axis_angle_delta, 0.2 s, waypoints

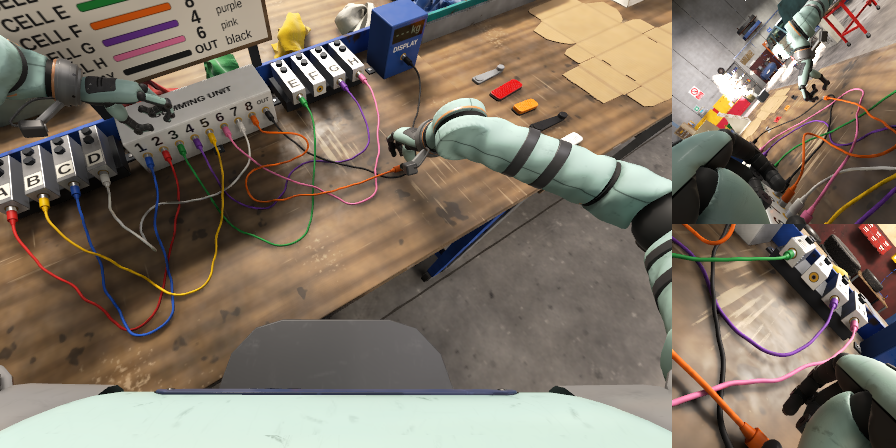R 519 -135 27, 0 0 -100, 91 42 0, 14, tips 14 21 90, 14 58 92, 6 36 63. L 508 319 143, 9 -29 -95, -28 91 -30, 14, tips 14 -21 90, 14 -58 92, 5 -36 62. Base. Head 0 57. Camera 112 1 526, 45 0 -89, 0 -100 0

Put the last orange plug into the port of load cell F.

right position: 0.0 0.0 -1.5; rotation: 0.10 -0.96 0.26 0.2; thumb: 0.0 0.0 0.0; index: 0.0 0.1 0.0; middle: 0.0 0.0 -0.1
left position: 0.0 0.0 0.0; thumb: 0.0 0.0 0.0; index: 0.0 0.0 0.0; middle: 0.0 0.0 0.0
